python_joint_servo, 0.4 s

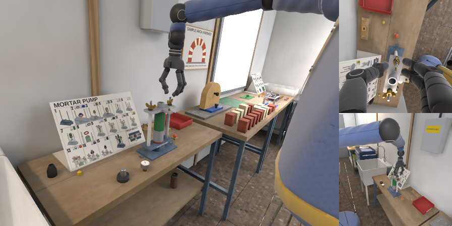R joints 110 48 -120 104 -72 9 -44, 754 -355 313, 0 0 -100, -99 -14 0, 32, tips 0 -28 176, 15 27 178, -15 27 178. Torso joints 810. Base. Camera 149 402 528, 59 -74 -33, -76 -65 9
arm.servo_j([1.924, 0.846, -2.097, 1.819, -1.265, 0.155, -0.776])
arm.gripper.move(0.032)
arm.move_thumb(0.000, -0.028, 0.176)
arm.move_index(0.015, 0.027, 0.178)
arm.move_middle(-0.015, 0.027, 0.178)
torso.move(0.810)
base.move(0.000, 0.000, 0.000)

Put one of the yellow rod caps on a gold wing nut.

arm.servo_j([1.884, 0.853, -2.127, 1.645, -1.235, 0.177, -0.977])
arm.move_middle(-0.015, 0.026, 0.178)
